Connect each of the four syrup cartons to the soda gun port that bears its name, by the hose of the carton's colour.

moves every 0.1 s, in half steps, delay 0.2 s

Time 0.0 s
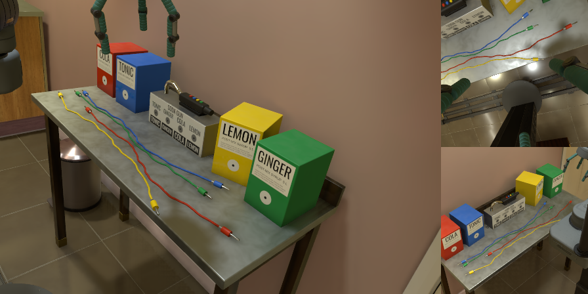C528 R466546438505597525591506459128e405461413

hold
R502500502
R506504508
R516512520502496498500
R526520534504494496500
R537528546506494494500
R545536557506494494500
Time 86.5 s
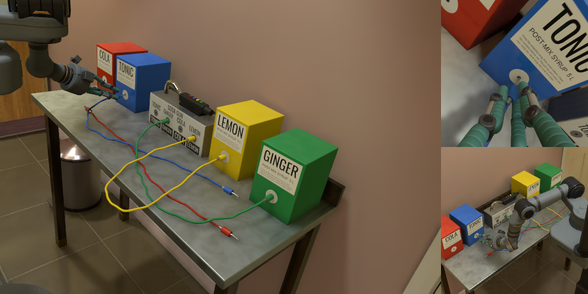C528 R416633580563547562533412533019e379543517

R510500508
R508500508
R508500508
R510500510
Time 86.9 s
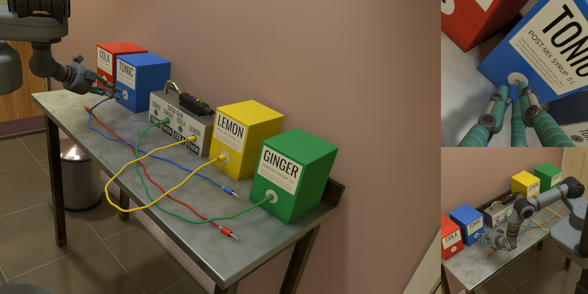C528 R418633582562547562533412533019e381543518

R510500510
R510500510
R512500510502502500500
R514500512
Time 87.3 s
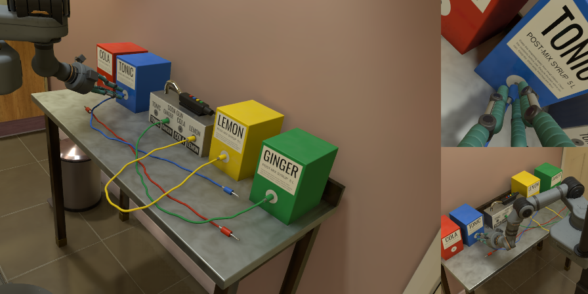C528 R419633583562547562533412533019e382543518

R514500514502502498500
R512500516
R512500516502502498500
R512500518502504500500
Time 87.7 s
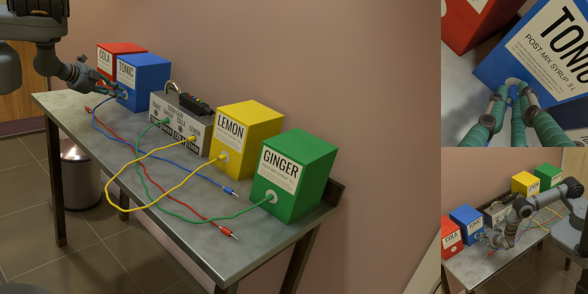C528 R420633585563547562534412533019e383544519

R512500520
R512500522502502498500
R512500520502502498500
R514500522502502498500
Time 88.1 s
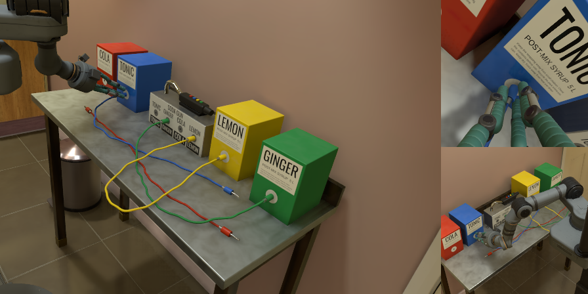C528 R421633587564547560535412532019e383544521

R516500526502504498500
R516500526
R518500526504502498500
R520498526
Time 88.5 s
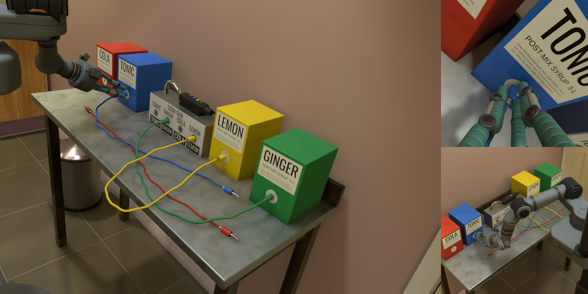C528 R421633588566548558535412532019e383545522

R522498526
R524498524506502496500
R526498522
R528496520
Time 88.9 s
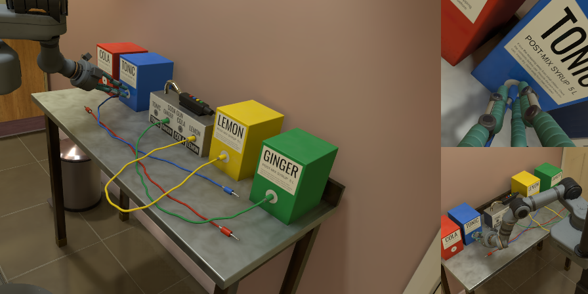C528 R422633590566548558536412532019e383545523

R530496518504502496500
R526496516
R502502502500500500510
hold
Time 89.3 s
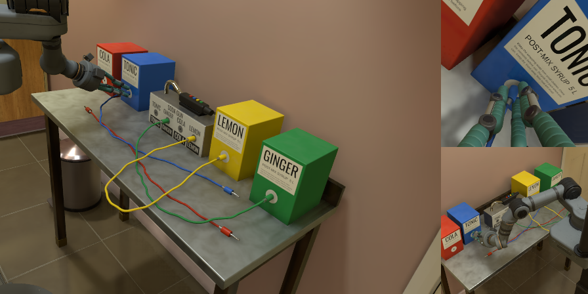C528 R424634592566547559535412531019e384546524

hold
R504500502500502500493
hold
hold
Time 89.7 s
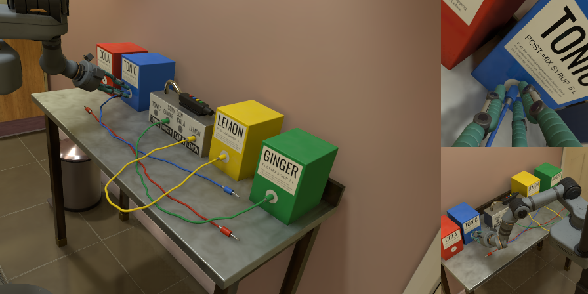C528 R424633592566547559535411531028e384546524

R500502500500500500488
R498502498
hold
R496502496
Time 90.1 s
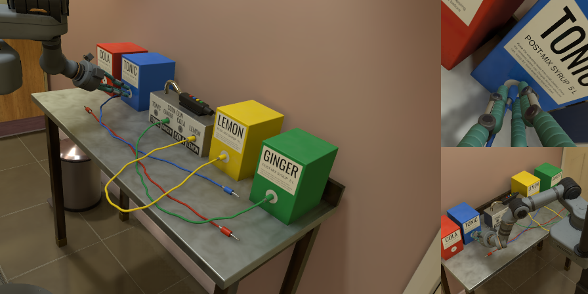C528 R424633592566546559535411530020e384546524

hold
hold
hold
hold
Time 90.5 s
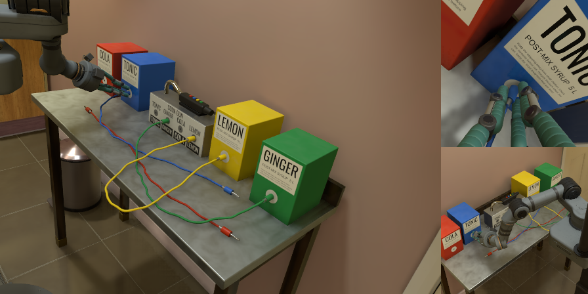C528 R424634592566546559535411530019e384547524

hold
hold
R500500500500500500500
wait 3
R500500500500500500510
R500500500500500500509
hold
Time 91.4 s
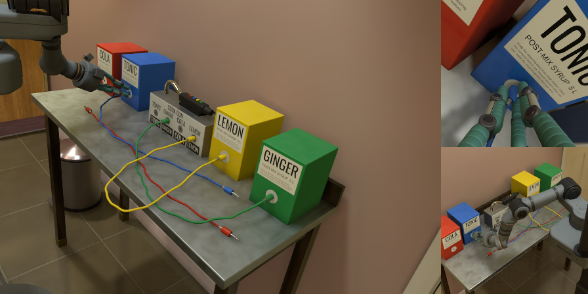C528 R424634592566546559535411530019e384547524

hold
R500498500500500500506
R494492494496500504500
R484482484494498508500
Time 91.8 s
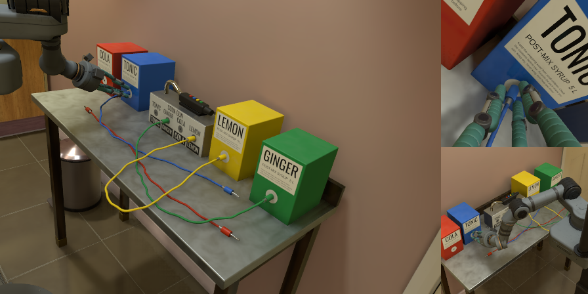C528 R424634592566546559535411530027e384547524

R476470476490490510500
R476460472486480512500
R478458474486470512500
R482462474490466508500
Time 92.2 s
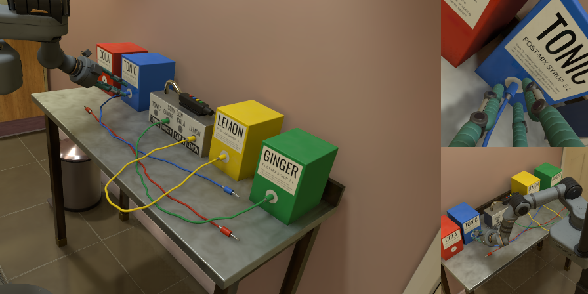C528 R420629588560553560538415537034e385533520

R484464474492464506500
R482464476490462506500
R484464474492460504500
R486464472494460504500
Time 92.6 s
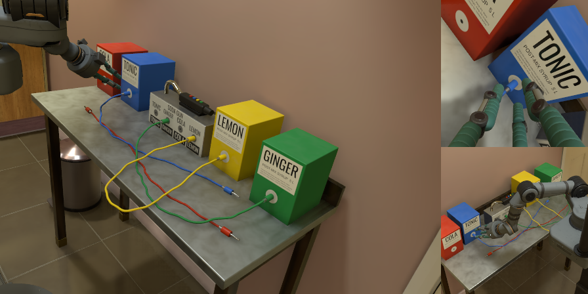C528 R416621583543560567533420550034e391522512

R486468466494460502500
R488472464494460502500
R488480460496460502500
R491492454498460500500
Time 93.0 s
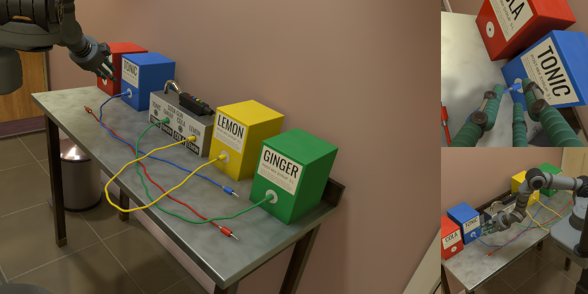C528 R413613576521565573518424562034e401510502

R489504452500460500500
R489516454502460502500
R488526460502460502500
R488536466504460502500
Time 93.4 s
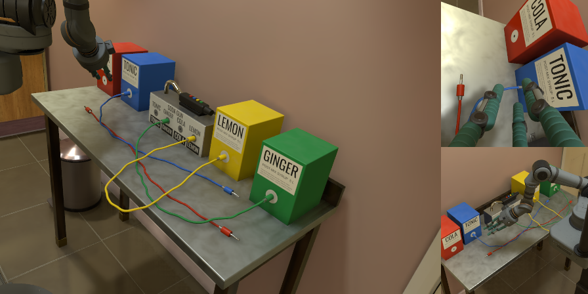C528 R410611567500566575499425566034e411506495

R488542470506460502500
R488544474506460504500
R488544480506460504500
R488546482508462504500
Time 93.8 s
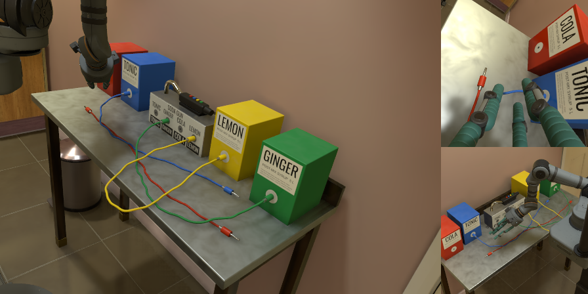C528 R408618559478563574481423560034e423513494

R488548488512464508500
R486550492512466510500
R486546498512476508500
R486538506510488508500
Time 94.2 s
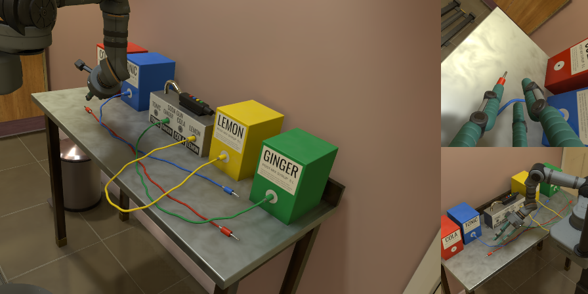C528 R405627556455557569468418547034e436527497

R490522506
R496508504502500502500
hold
hold
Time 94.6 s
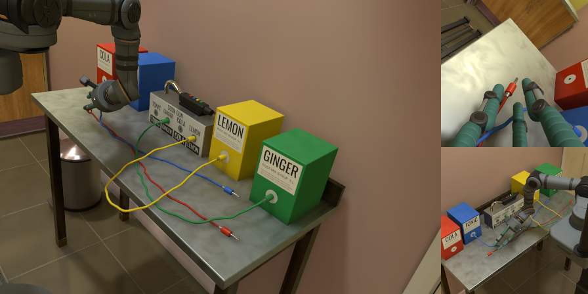C528 R402635556444549566468413538034e441541499

R496510512
R490522524
R486530532502500500500
R486532534502502500500
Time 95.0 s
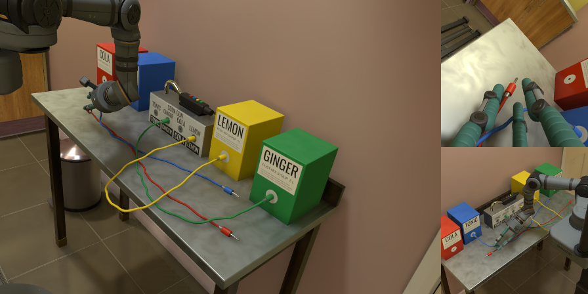C528 R402637558444549567469413537034e440544500

R486526526
R488520518
R494512510
R500508504500500500475
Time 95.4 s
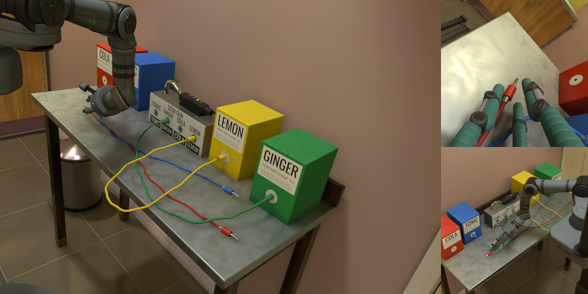C528 R398643564444548567469412537034e436550504

R502508502
R502510502
hold
hold
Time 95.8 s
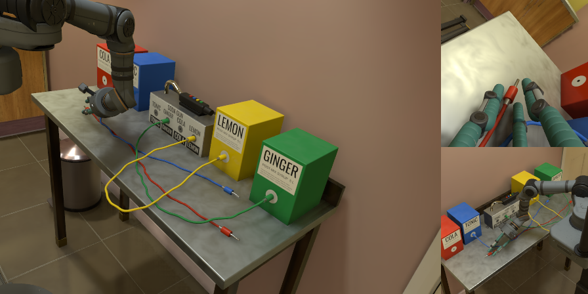C528 R398644565443547567469412536034e436551504

hold
hold
R502504504
hold
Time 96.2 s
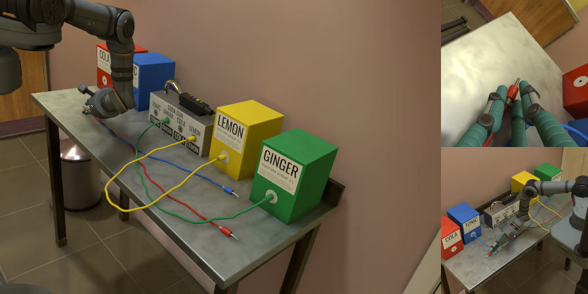C528 R398645565443548567469412537021e436552504

hold
hold
hold
hold
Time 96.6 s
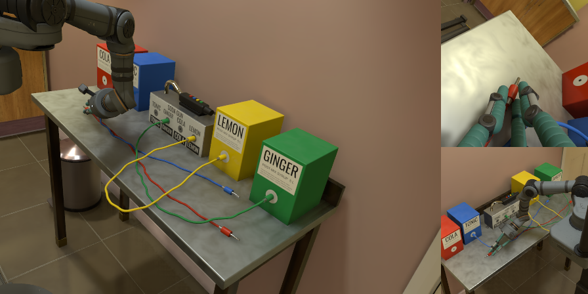C528 R398645565443548567469412536020e436552504

hold
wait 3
R504484502496502496500
R506464502494506494500
R502446506490514492500
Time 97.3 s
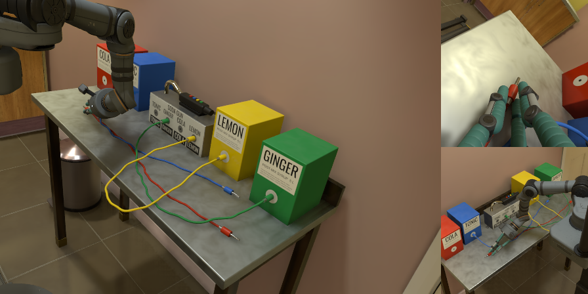C528 R398645565443548567469412536019e436552504

R498436510490524492500
R496438514490532494500
R494446518492536496500e434430481
R494450524494536498500
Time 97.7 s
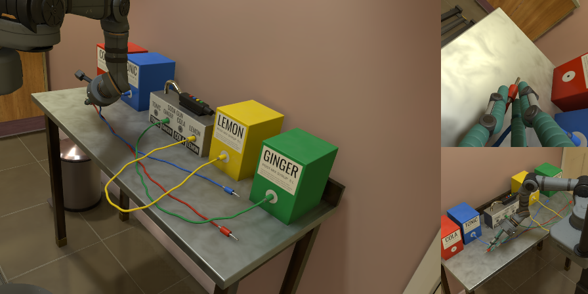C528 R399633567456556570470417547019e427531505

R492452526494536498500
R490456530494536498500
R488458536496538498500
R484462540498538498500
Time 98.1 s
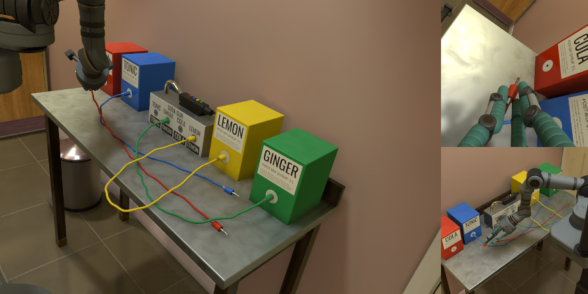C528 R398623571475560576481420557019e416521502

R480468542498538498500
R479478546500538498500
R475488550500538500500
R475496550502538500500
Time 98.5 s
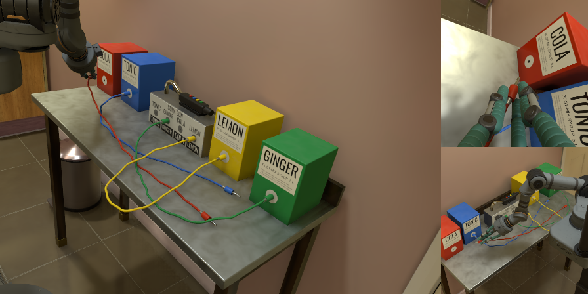C528 R394614580499563578499422563019e397513503

R475500550502538498500
R475508550502538498500
R475514550504538498500
R479524546506538496500
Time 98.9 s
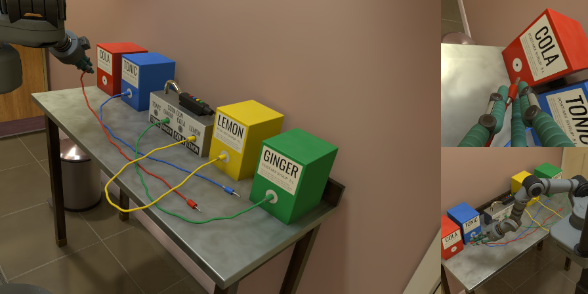C528 R388614590521562575517422560019e383516511

R482530542506538496500
R486538536506538496500
R490542532506536494500
R494540530508532492500
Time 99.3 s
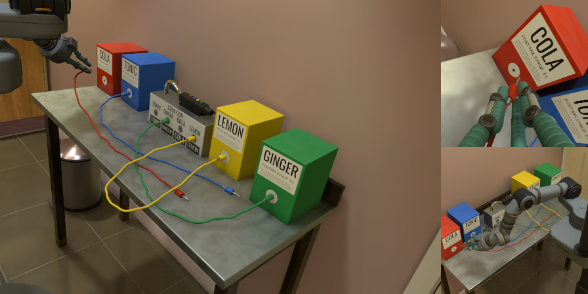C528 R384619600542560568532420551019e368528523

R496538526508528492500
R502536524508524492500
R508534526508518492500
R512530524508510494500
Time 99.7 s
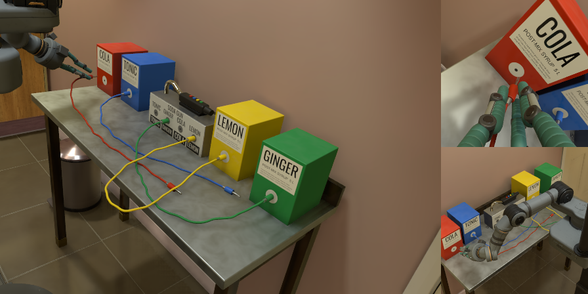C528 R382628606560554559538416538019e358544532

R514522520506504496500
R512510512
hold
R500500500
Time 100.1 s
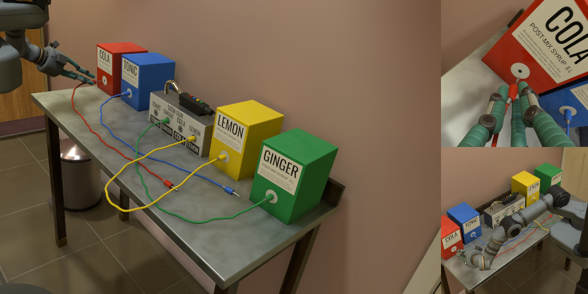C528 R385633610566549556538413532019e356553535

R498500500500500498500
hold
hold
hold
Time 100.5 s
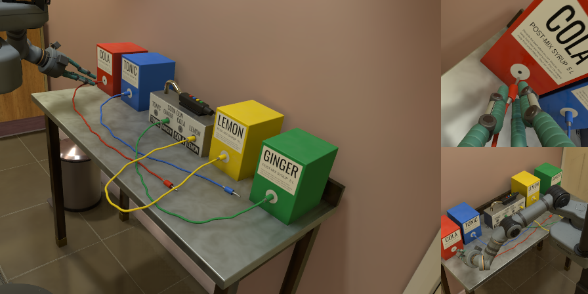C528 R385634610566549557537413532019e356554535

R502500500
R502500504
R504500508
R504498510
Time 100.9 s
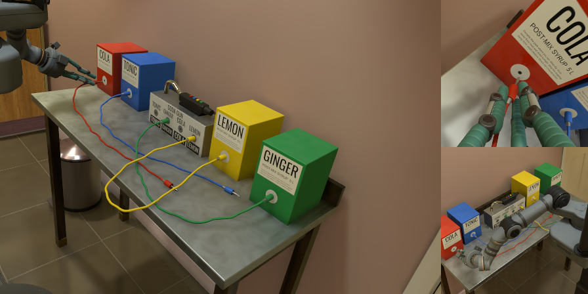C528 R385634610567549557537413532019e356554535

R504498510
R506498508502498500500
R508500508
R508500508
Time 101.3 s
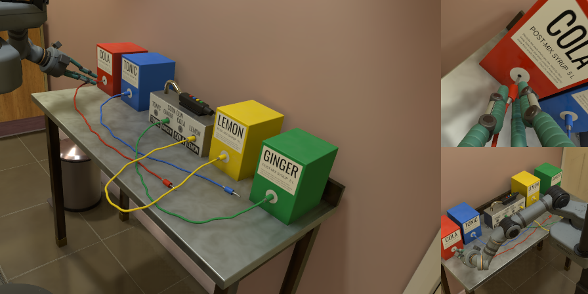C528 R386633612567549557537413532019e356554536

R508500508
R508500508
R508500508
R508500508
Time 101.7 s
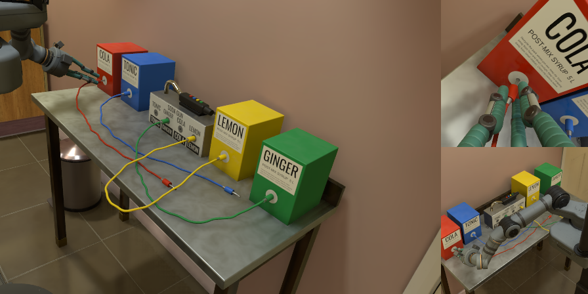C528 R388633614566548557536412531019e358555536

R510500510
R512500510
R512500510
R514500510500502500500
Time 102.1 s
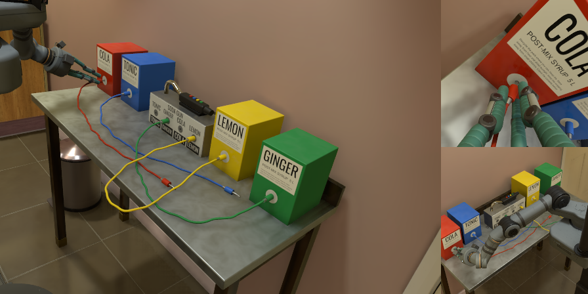C528 R389633615566548557537412531019e359555537

R516500512
R518500514
R520500514502500498500
R520500514
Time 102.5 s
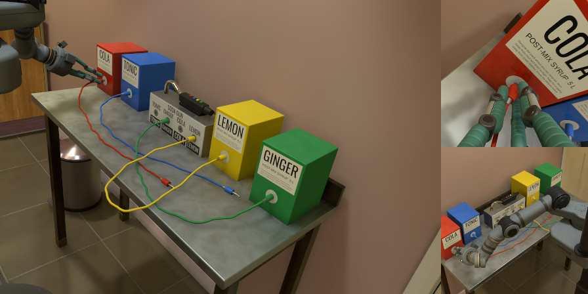C528 R390633616566549557537413532019e359555538

R520500516
R520500516
R522500516
R524500518
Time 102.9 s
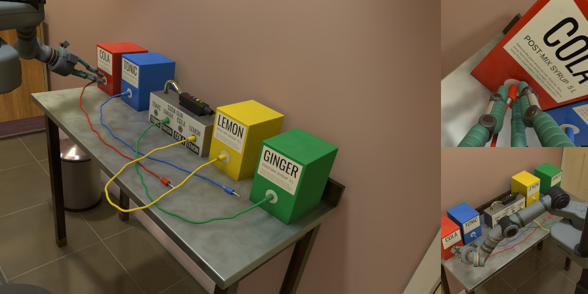C528 R391633618566549557537413532019e360556538

R526502518502502498500
R526500518
R530500522
R534500524
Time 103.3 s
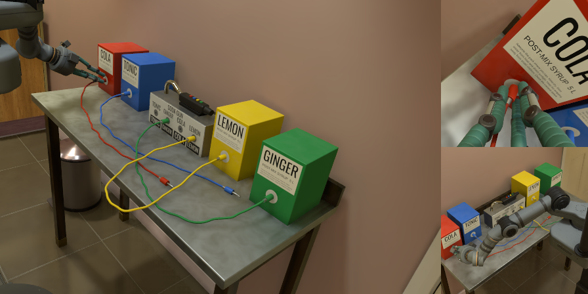C528 R392633619566549557537413532019e361556539

R536500522504502496500
R540500520
R542500520
R544500519504504494500
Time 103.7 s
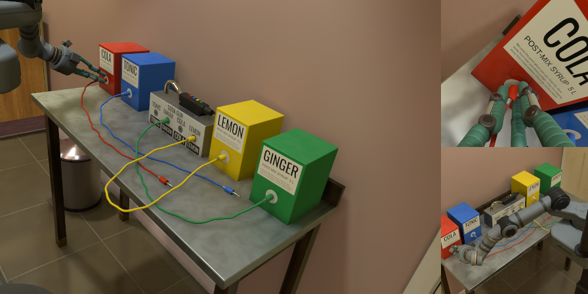C528 R393633620566549557537413532019e361557540

R546498517
R546498515504504496500
R546498515504504496500
R548498515
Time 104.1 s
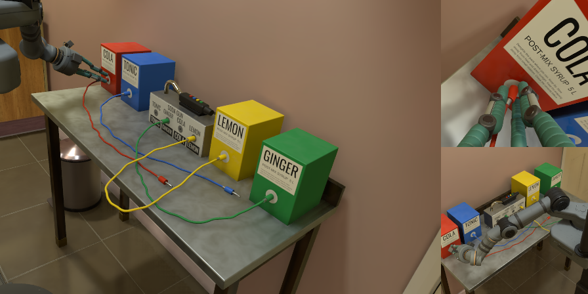C528 R394633622567548557536412531019e362559540

R550498517
R552498519504506496500
R556498523
R504506506500500500500
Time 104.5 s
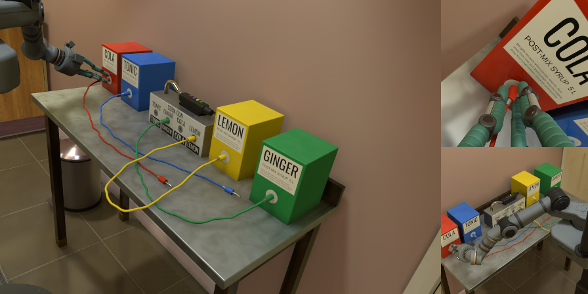C528 R395633622567547558536412531019e363559540

hold
R506508506500500500500
hold
R508506506
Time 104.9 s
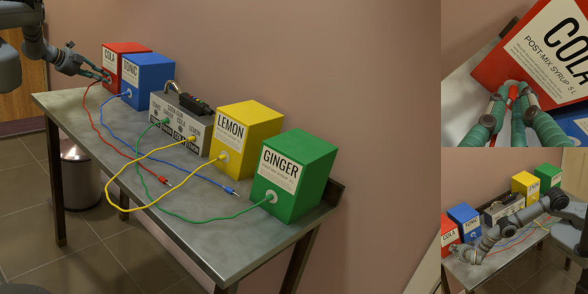C528 R395633622567547557536412531019e362558540

hold
R506506504
R502506502
R500504500
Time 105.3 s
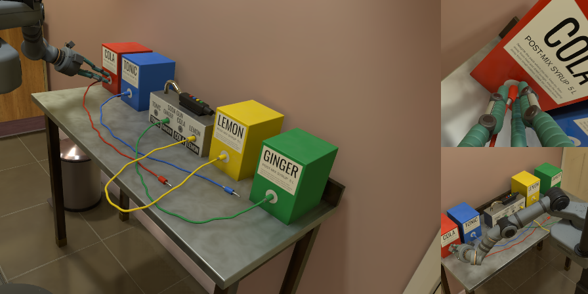C528 R395633622567547557535412531019e362559540

R498504498
R496504498
hold
hold
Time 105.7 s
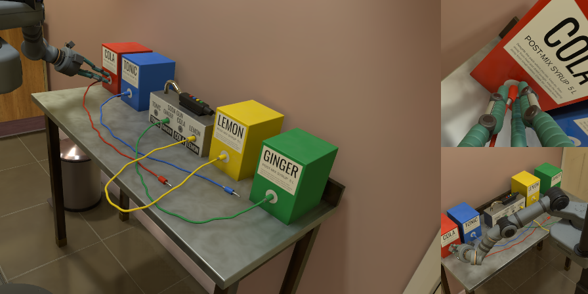C528 R395633622567547558535412531019e362558540

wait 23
R496504498498500502510
R496504498498500502509
hold
hold
R498496500500500500506
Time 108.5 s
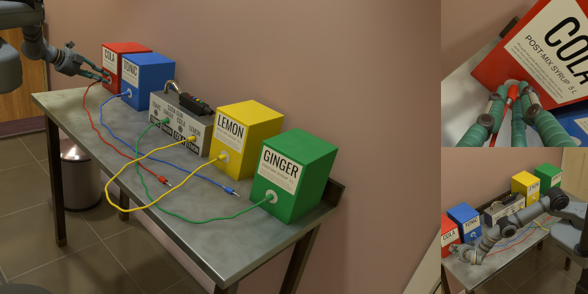C528 R395634622567548557536412531025e362558540

R492484490
R484470478
R488450458496504506500
R499432438490510512500
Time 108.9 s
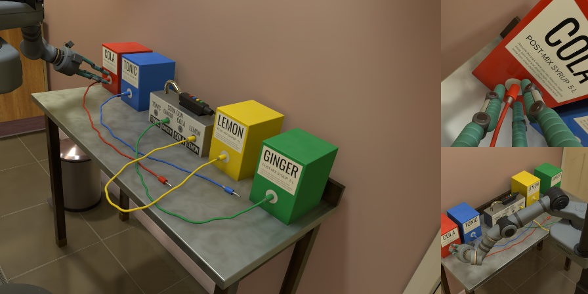C528 R394633621567548557536412531033e362556540

R521430424488518514500
R539442414490526512500
R551458407492530510500e526428480
R557470403492532508500e530444478
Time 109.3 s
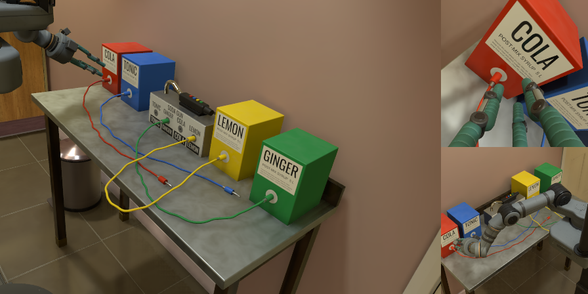C528 R394620609566555551544417533034e363535536

R561480401494534508500
R561488399496534506500
R561492399496532506500
R561496399496532506500
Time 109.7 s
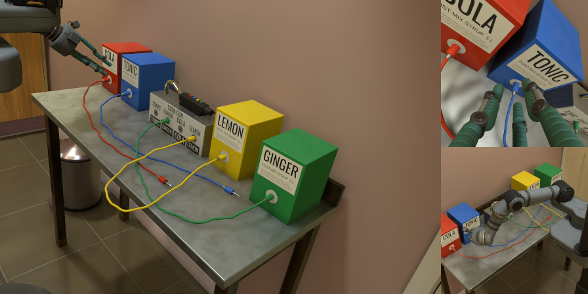C528 R407612586571563532558422524034e371518530

R561498399496534504500
R561498399498534502500e536480482
R559500399498532502500
R561500399498532502500
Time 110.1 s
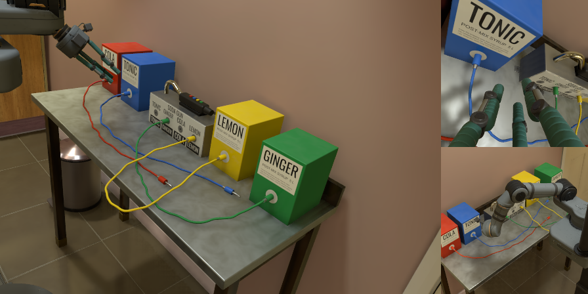C528 R420611564574566514565425511034e379511526

R561502399498532500500
R559502399498532500500
R557502399498532498500e544494479
R557502399500532498500
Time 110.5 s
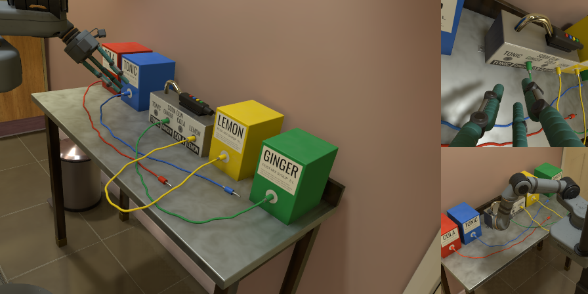C528 R433611543575567497567425497034e388508522

R559502399498532496500
R559504401498530496500
R557510403496530496500
R557514401496530494500
